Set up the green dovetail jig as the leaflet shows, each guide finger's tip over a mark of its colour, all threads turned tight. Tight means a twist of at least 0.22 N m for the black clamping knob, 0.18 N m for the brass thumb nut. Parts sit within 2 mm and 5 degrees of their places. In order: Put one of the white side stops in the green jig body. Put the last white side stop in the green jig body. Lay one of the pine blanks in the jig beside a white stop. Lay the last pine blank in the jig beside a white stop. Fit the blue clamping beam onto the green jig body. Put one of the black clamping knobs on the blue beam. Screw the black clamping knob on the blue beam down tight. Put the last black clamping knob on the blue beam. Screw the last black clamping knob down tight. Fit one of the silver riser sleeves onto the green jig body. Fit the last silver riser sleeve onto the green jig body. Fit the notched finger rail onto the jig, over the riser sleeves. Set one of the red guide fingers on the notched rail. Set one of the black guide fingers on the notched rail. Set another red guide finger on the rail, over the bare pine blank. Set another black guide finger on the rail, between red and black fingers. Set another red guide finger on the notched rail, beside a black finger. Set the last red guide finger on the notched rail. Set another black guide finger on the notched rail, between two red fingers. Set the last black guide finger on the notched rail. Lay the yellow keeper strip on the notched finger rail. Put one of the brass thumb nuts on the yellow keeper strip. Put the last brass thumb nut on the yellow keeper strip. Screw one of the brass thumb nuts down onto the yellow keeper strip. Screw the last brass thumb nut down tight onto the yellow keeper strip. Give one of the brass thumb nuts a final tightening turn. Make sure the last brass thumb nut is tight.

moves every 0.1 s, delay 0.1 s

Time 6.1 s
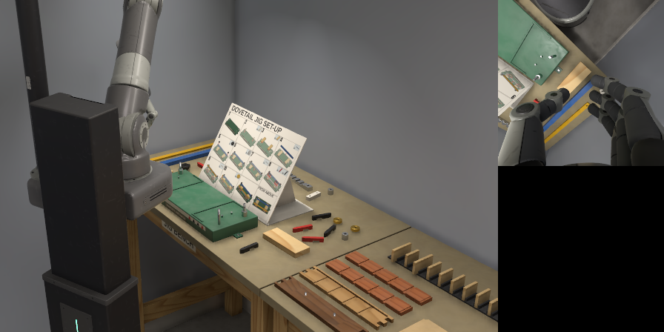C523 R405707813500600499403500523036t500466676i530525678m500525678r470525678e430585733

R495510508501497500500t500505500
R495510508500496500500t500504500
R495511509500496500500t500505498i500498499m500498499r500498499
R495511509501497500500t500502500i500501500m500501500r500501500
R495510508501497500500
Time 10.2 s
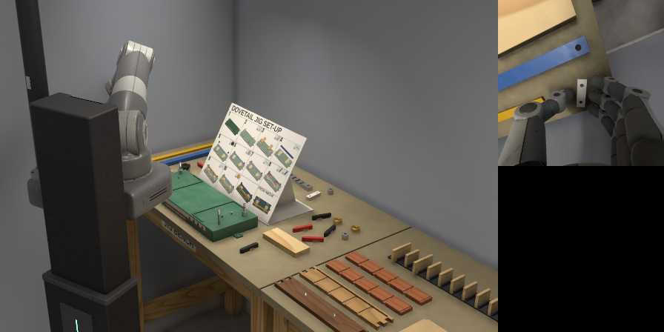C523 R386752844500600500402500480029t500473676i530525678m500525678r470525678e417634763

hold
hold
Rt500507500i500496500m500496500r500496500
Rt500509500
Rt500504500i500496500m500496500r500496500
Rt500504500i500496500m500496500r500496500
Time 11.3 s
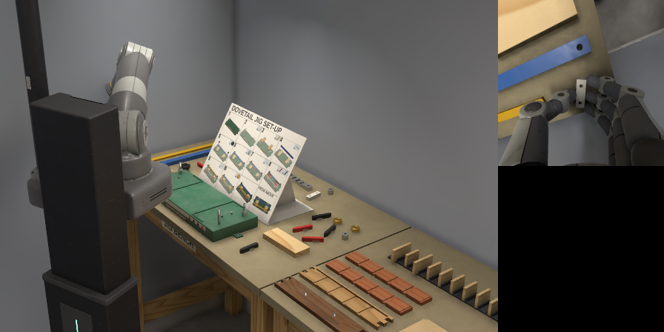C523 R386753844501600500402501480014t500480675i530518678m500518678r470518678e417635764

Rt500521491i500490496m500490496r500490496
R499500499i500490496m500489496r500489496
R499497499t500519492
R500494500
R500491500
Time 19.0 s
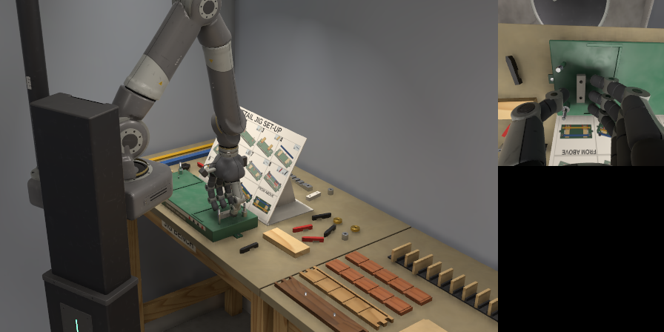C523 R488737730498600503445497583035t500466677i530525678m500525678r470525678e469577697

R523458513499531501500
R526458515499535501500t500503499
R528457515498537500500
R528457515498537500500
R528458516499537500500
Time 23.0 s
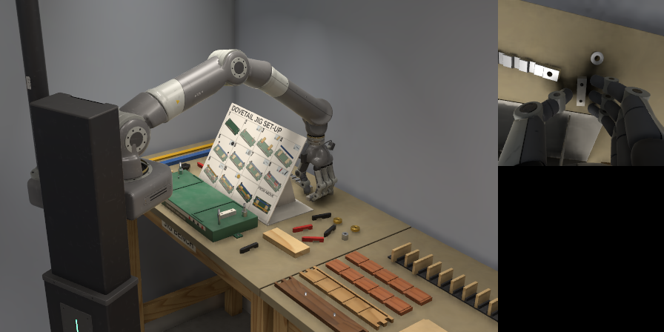C523 R558752783500600500571500429029t500472676i530525678m500525678r470525678e488632735

R500503500
hold
hold
Rt500505500i500495500m500493501r500495500
Rm500491501
Rt500505500i500495500m500495500r500494500
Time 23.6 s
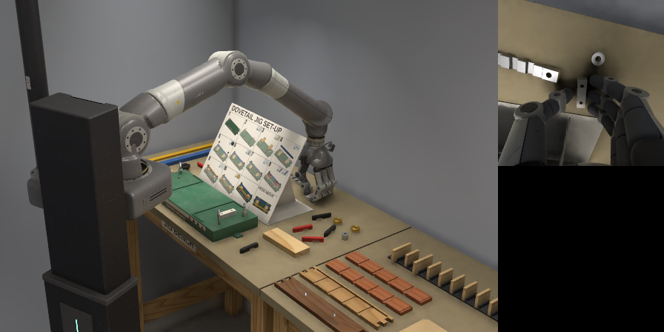C523 R558753783500600500571500429024t500474676i530523678m500522678r470523678e488632735

Rt500505500i500495500m500495500r500494500
Rt500505500i500495500r500495500
Rt500505500
R500502499t500508497i500497498m500495498r500496498
Rt500516493i500493497m500491496r500492497
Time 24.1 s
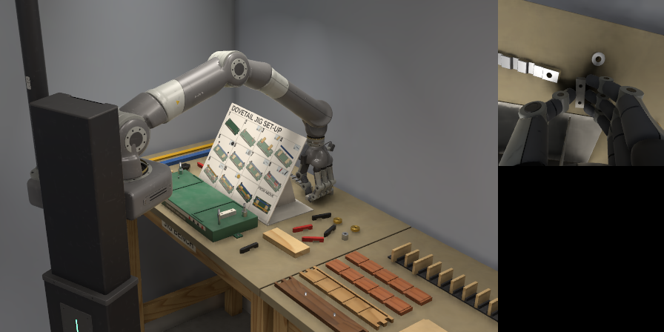C523 R558753783500600500571500429014t500479676i530517678m500517679r470517678e488632735

R500500499t500517493i500492497m500491496r500492497
R500497499t500515494m500491497r500492497
R500493500
R500491500
R500491500t500514495
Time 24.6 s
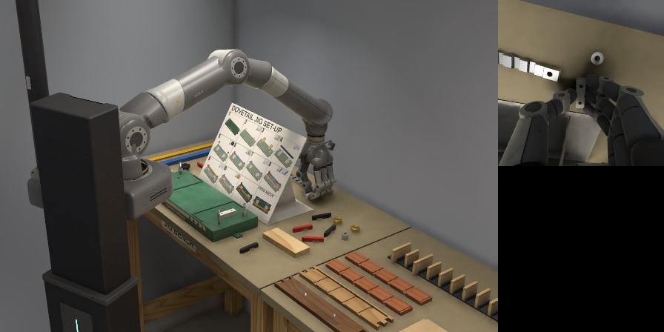C523 R558751783500600500571500429012t500481675i530516677m500516678r470516678e488631735

R500490500
R500491500t500513495i500493498
R500494500
Rr500493498
R500499500i500494498m500492497
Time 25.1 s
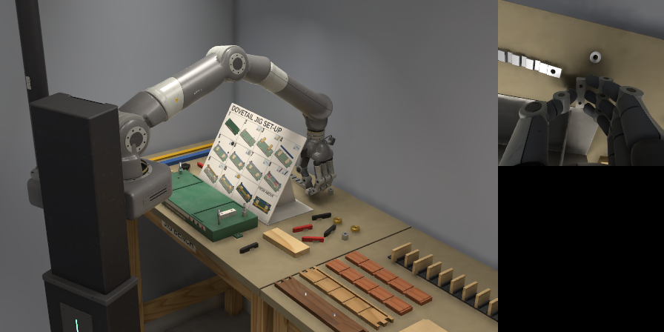C523 R558747783500600500571500429012t500481675i530516678m500516678r470516678e487628735

hold
Rt500512496
hold
R500493500t500511496r500494498
R500481499
R500467499i500495498m500493497
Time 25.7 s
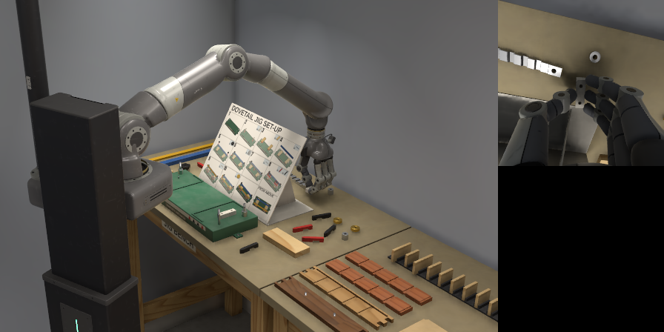C523 R558745783500600500571500429012t500480676i530516678m500516678r470516678e487627735

R500457500t500511496
R500451501e493474491
R500449500t500510496r500495498
R500448499
R500448500
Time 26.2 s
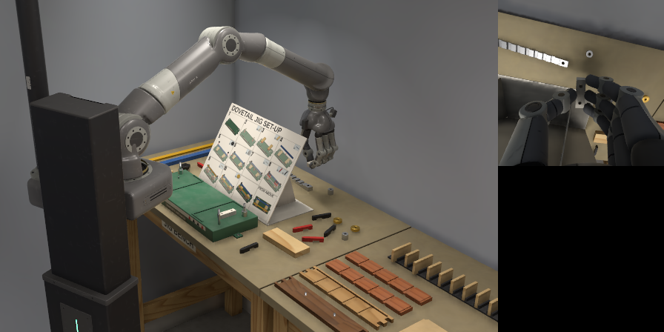C523 R558719783501600500571500429012t500480676i530516678m500516678r470516678e483614731

R499448501
R497449500
R490451501t500511496r500494498
R479455503500501500500
R467463504499502500500
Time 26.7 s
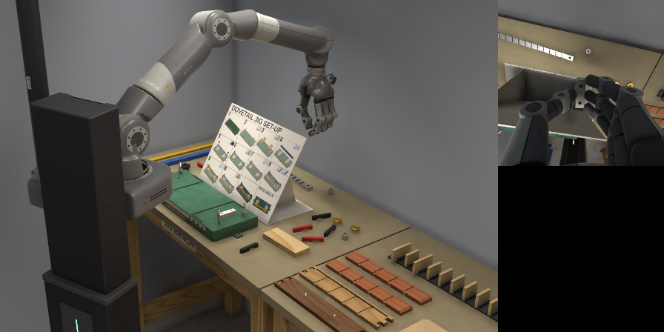C523 R555691783501600500570500429012t500480676i530516678m500516678r470516678e477602727

R458471505499502500500
R454477506499502500500
R452481505499502500500
R450489505499502500500
R449498505499502500500
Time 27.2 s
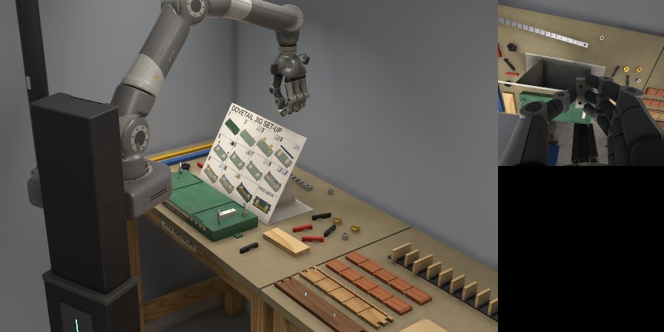C523 R531677786502600500567499426012t500480676i530516678m500516678r470516678e459585723

R450508504499502500500
R452516503500502501500
R452521503500502501500
R453522503500502501500
R454523503500502501500
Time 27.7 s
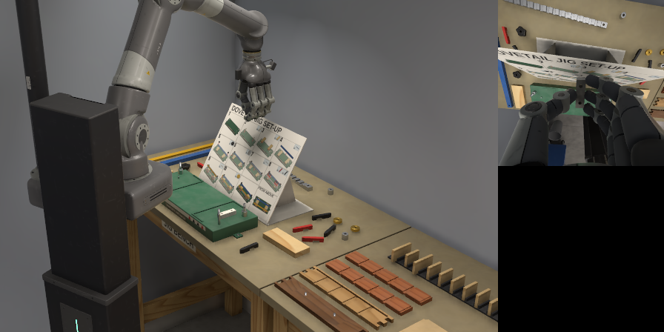C523 R503684787502600499564499424012t500480676i530516678m500516678r470516678e445576718

R455526503500502500500
R457528504
R458530505500501500500
R459532506
R461533506500501500500e492505511
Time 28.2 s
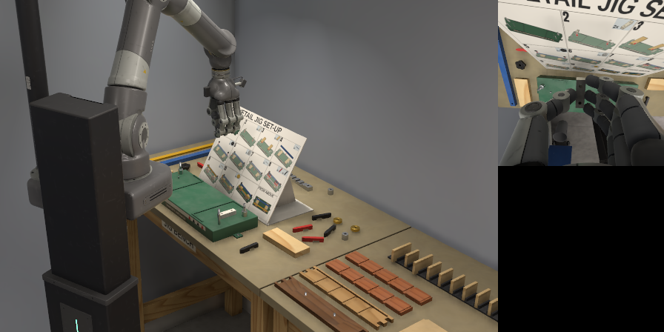C523 R478700789502600499562498422012t500480676i530516678m500516678r470516678e435575719

R462533506
R461533505500501500500
R460533506500501500500
R460533506500501500500
R463532505500501500500
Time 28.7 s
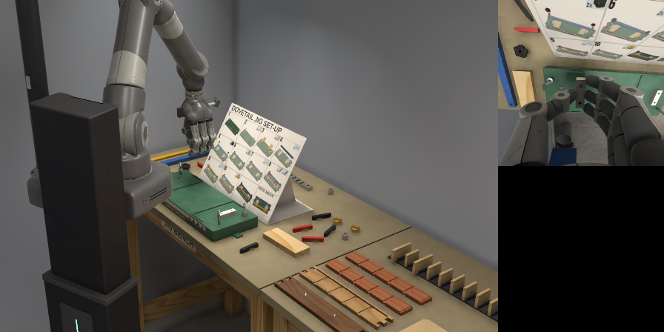C523 R456718793502600499561498420012t500480676i530516678m500516678r470516678e429579727

R466530505500501500500
R471527504500501500500
R477524503
R485519502501501500500
R492514502
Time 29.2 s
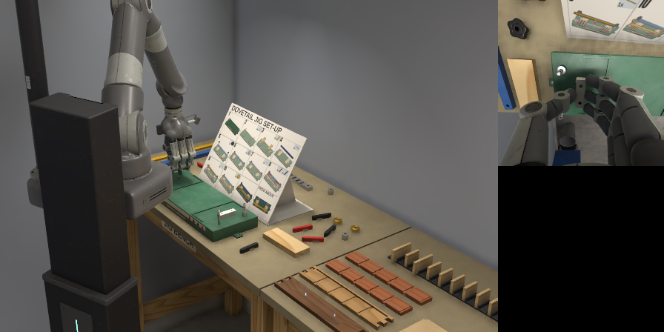C523 R440734795502600498559497419012t500480676i530516678m500516678r470516678e421587737

R496511500
R498509500500500500500
R500507500
hold
hold
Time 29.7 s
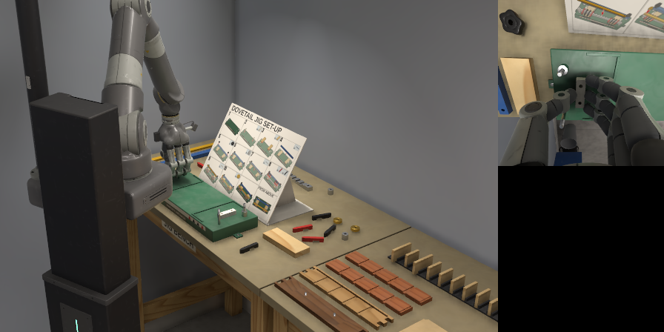C523 R439740795503600498559497419012t500480676i530516678m500516678r470516678e420591740

hold
hold
R499501499
R498502499500499500500
R499503499
R500503500
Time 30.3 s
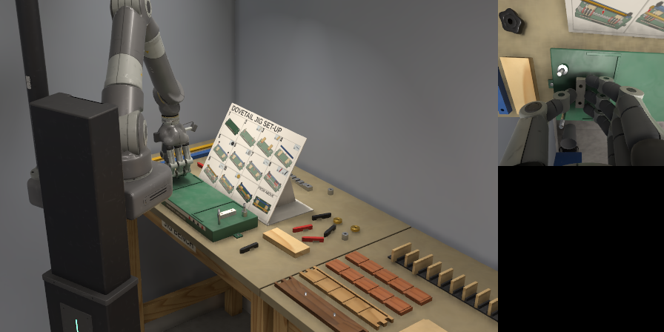C523 R438740795503600498559497419012t500480676i530516678m500516678r470516678e420591740

R500504500
R500505500
R501506500
R501505500
R500503500
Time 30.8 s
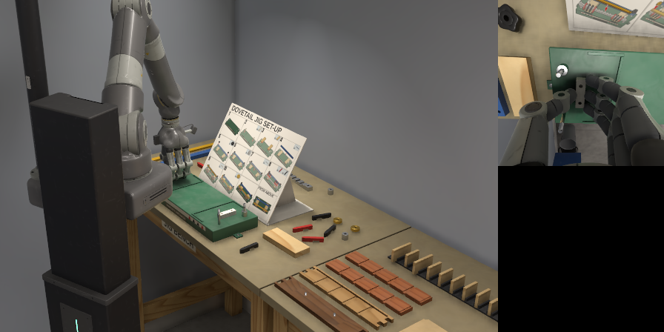C523 R438742795503600498559497420012t500480676i530516678m500516678r470516678e420592742

hold
hold
Rt500506498i500497499m500496499r500497499
Rt500499500i500499500m500499500r500499500
Rt500498500i500501500m500501500r500501500
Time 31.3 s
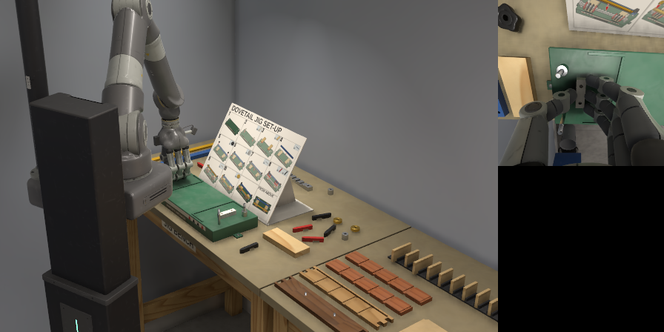C523 R438743795502600499559498420012t500481675i530517678m500516678r470516678e420592742

Rt500497500i500503500m500503500r500503500
Rt500496501i500504500m500504500r500504500
Rt500494501i500505500m500506500r500506500
Rt500493501r500506500
Rt500492501
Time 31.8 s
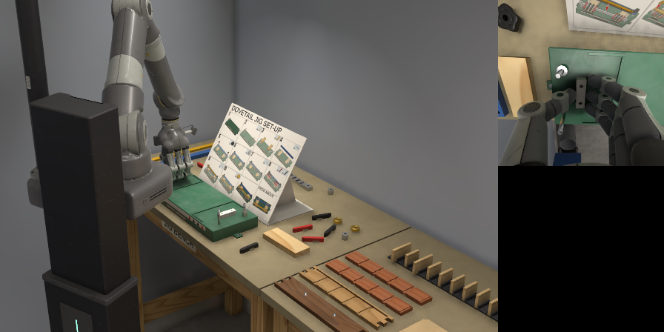C523 R438743795502600499559497420019t500479675i530521678m500521678r470520678e420593742

Rt500492502r500501500
Rt500492502
R500498500
R500491500t500493502
R500485500t500500501
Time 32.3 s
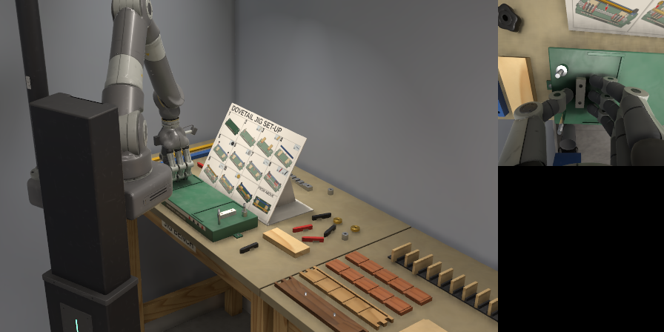C523 R438742795502600499559498420029t500472676i530523678m500524678r470524678e420592742

R500482500t500504500
R500486500t500505499
hold
hold
hold
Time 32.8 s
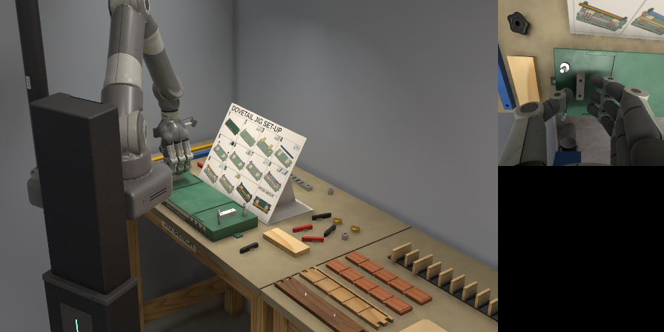C523 R438736795503600499559497420027t500473676i530523678m500524678r470524678e419588738

hold
R499497508500491500500t500492500i500509500m500508500r500508500
R497495517500481501500t500484500i500517500m500516500r500517500
R495497525500473501500t500476500i500522500m500522500r500522500
R493500529500466501500t500473500i500525500m500525500r500525500e514511510
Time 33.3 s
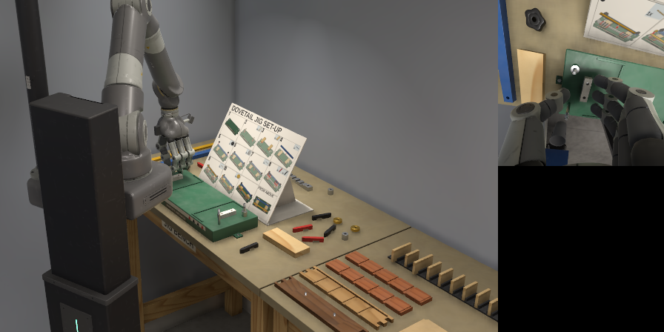C523 R437734800502600499574498433047t500464676i530535678m500534679r470535678e421589739

R488500529500462501500t500472500i500527500m500527500r500527500e514513510
R485500528500461501500t500470499i500527499m500527499r500527499
R480502524500460501500t500471499i500526499m500528499r500526499
R476505520500460501500t500470499i500526500m500527499r500526500
R474511515500462501500t500481499
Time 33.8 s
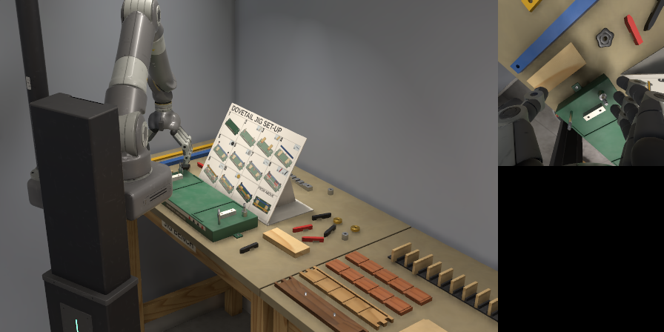C523 R428735815501600499600499502132t500422676i530576678m500577679r470576678e426596745

R472515510501465501500t500491500i500510500r500509500
R474516507501470501500t500497499
R479515505501477501500r500501500
R487514503500485501500
R493512502500492500500t500499500
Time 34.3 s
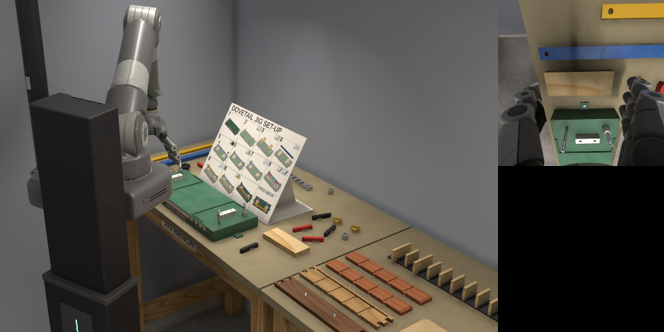C523 R415743820500600500583500556152t500408676i530591678m500590678r470591678e426604750

R497508501
R499502500
hold
hold
R501506500
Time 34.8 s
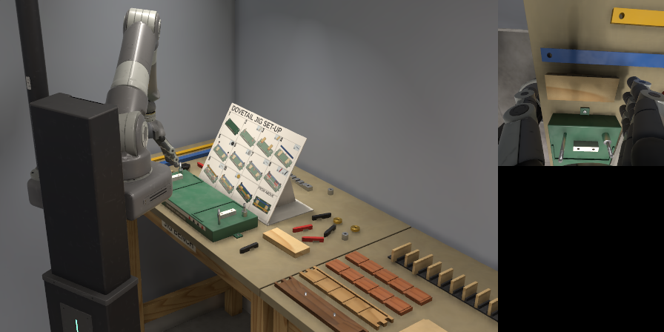C523 R414746820500600500580500560152t500407676i530591678m500590678r470591678e425606752

R501512500
R501513500
R500509500
R500507499
R500506499
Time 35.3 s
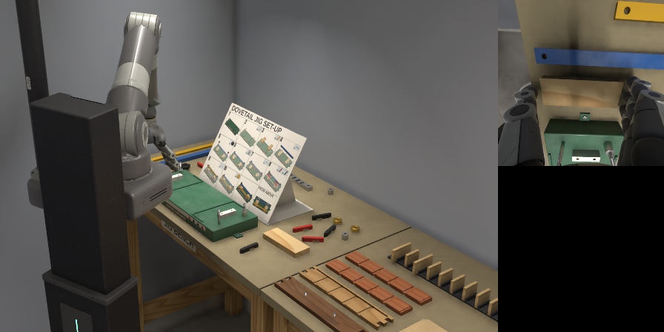C523 R414751820500600500580500559152t500407676i530591678m500590678r470591678e425610754

hold
hold
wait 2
Rt500504500i500495500m500495500r500496500
Rt500505500r500495500
Rm500495500r500496500
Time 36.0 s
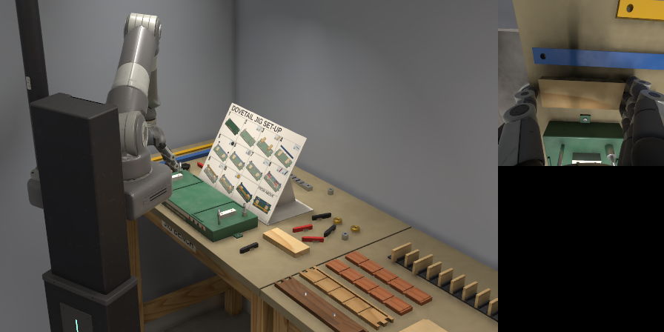C523 R414752820500600500580500559152t500408676i530589679m500589678r470589678e425610754

Rt500503499i500497499m500495500r500496499
Rt500504500i500496500r500496500
Rt500499500i500501500m500499500r500501500
Rt500510504i500497502m500496502r500497502
Rt500521506i500491503m500490503r500491503
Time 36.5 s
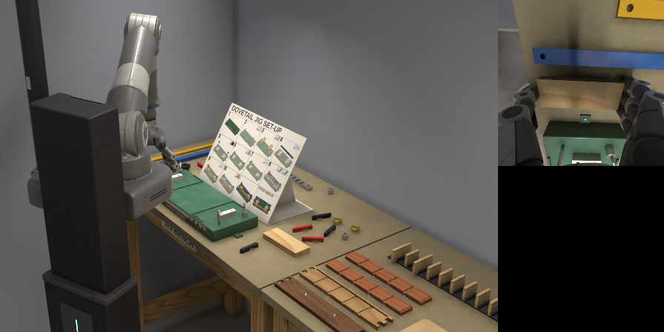C523 R414752820500600500580500559148t500412676i530584678m500583678r470584678e425610754

Rt500527506i500487504m500486504r500487504
R501497500t500528505i500487503m500484503r500486503
R501494500t500528505i500486503m500483503r500485503
R500492500
R500491500t500527505m500484504r500486503
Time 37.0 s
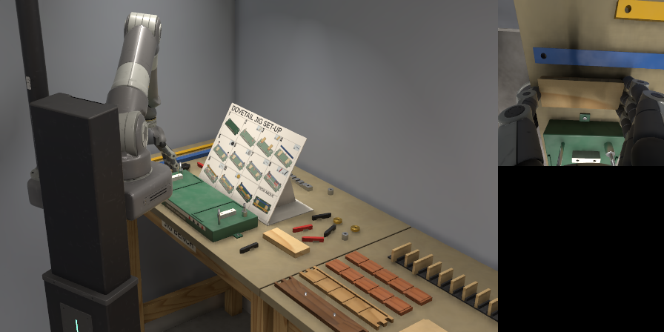C523 R414751820500600500580500559144t500415677i530583679m500583678r470583679e425610754

R500491500t500526505i500487503m500485504r500487503
R500492500
R500493500t500524505i500489503m500486503r500488503
R500496500r500489503
R500498500t500523505
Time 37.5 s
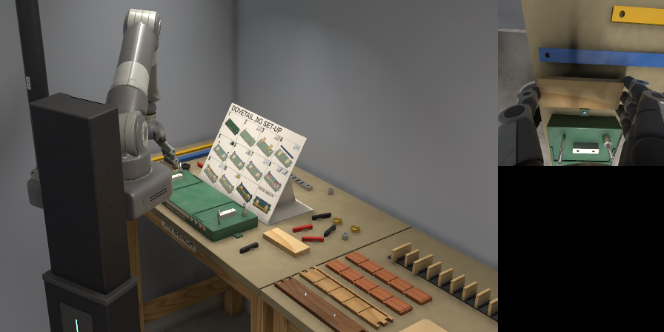C523 R414747820500600500580500559144t500415677i530583679m500583678r470582679e425607752

hold
hold
hold
R502488497
R505476494
R509467489
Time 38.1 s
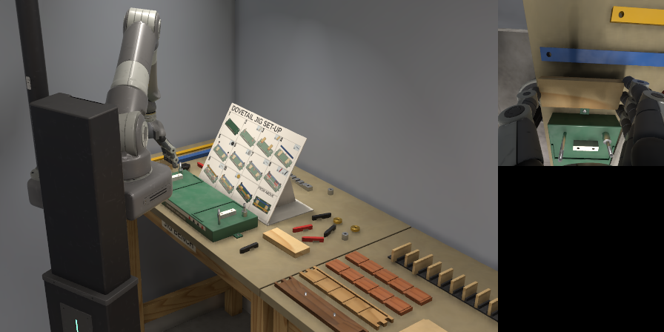C523 R414745820500600500581500559144t500415677i530583679m500583678r470583679e425605751

R514463483e513471478
R518462479e515469473
R522465475e512470471
R525473470e511473472
R528484466
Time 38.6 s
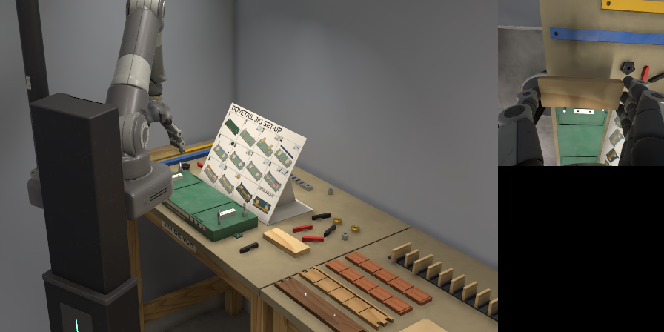C523 R423725810500600501580499559144t500415677i530583679m500583678r470583679e431589738

R531498464
R530508465
R526515469
R521519475499500500500
R515521483t500522504
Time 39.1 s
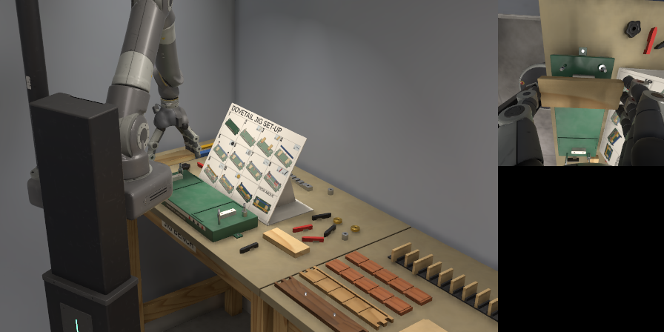C523 R439725791500600500580500559144t500415677i530583679m500583678r470583679e438581727

R509521490
R504518495
R502512499
R501509500
R500507500t500520504i500490502m500487503r500490502
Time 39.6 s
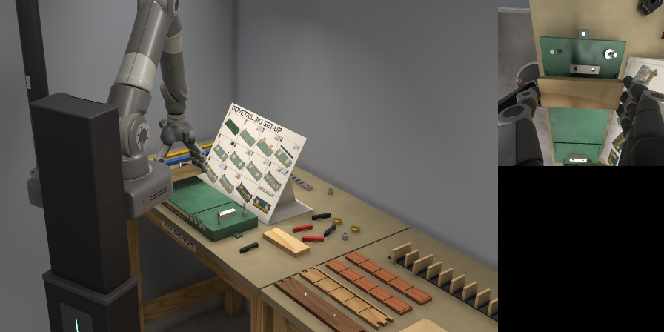C523 R444735786500600500580500559144t500415677i530583679m500582678r470582679e441584731

R499504500
Ri500491502m500488503
Rt500519505r500491502
Ri500492502
R500500500t500518504m500489502r500492502
R501503500t500517504
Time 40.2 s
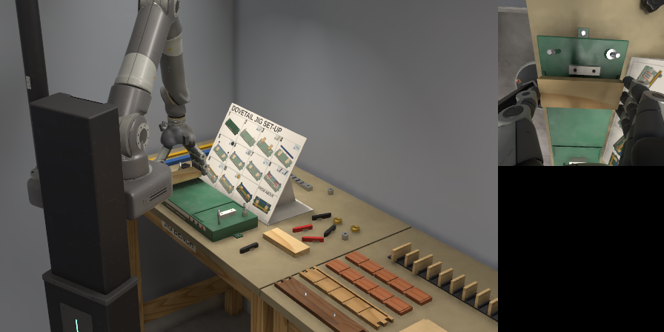C523 R443737786500600500580500559145t500414677i530582679m500582678r470582679e441585732

R501505500501500499500
R501505500502500498500
R500505501502500498500
R499504502t500516504i500493502m500490503r500493502
R498503503
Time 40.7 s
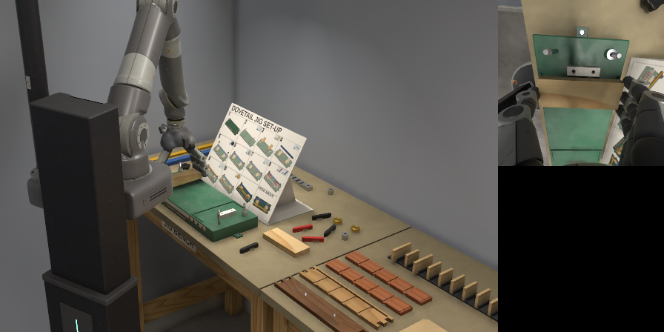C523 R444740786502600502580497559145t500414677i530582679m500582678r470582679e440586734

R498502502
R499502500
R498502499
R498502499t500517504i500492502m500489503r500492502
R499501499499500501500
